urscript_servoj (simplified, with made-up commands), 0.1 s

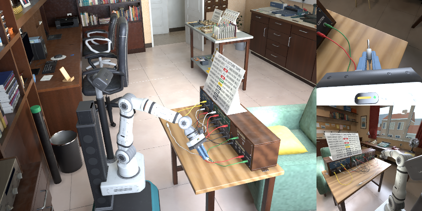R joints 27 4 103 -24 37 37, 539 -307 845, 42 -49 -76, -76 -65 0, 12. Torso joints 124. Camera 257 -1567 1862, 3 88 -47, 100 -7 -7
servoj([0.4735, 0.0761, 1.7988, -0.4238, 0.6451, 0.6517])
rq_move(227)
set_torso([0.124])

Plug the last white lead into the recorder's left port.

servoj([0.4810, 0.0982, 1.7644, -0.2524, 0.6039, 0.3786])
rq_move(254)
